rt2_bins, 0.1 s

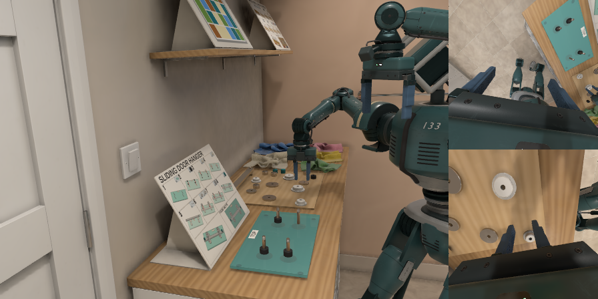R 230 -423 93, 1 2 -100, -75 66 0, 36. L 389 148 434, 0 0 -100, 0 -100 0, 110. Base. Camera 1085 823 570, -38 -90 -23, -92 40 -5

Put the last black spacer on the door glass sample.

0 115 115 127 128 128 128 172 128 128 128 128 128 128 0 128 128 128
